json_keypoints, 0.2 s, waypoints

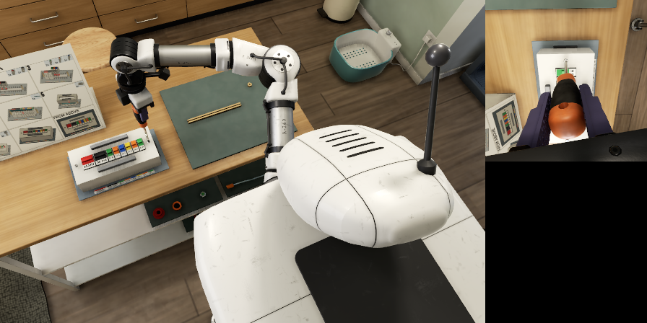R 697 204 241, -1 2 -100, -97 -22 1, 31. Base. Camera 74 230 1118, 38 -24 -89, -40 -91 8
{"arm": {"points": [698.3, 201.5, 360.6, 721.5, 210.2, 240.4, 671.8, 198.8, 240.8]}, "base": [0.0, 0.0, 0.000]}

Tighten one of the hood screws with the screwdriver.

{"arm": {"points": [699.8, 202.3, 365.2, 716.5, 213.3, 245.0, 678.8, 196.5, 245.4]}, "base": [-0.1, 0.0, 0.000]}
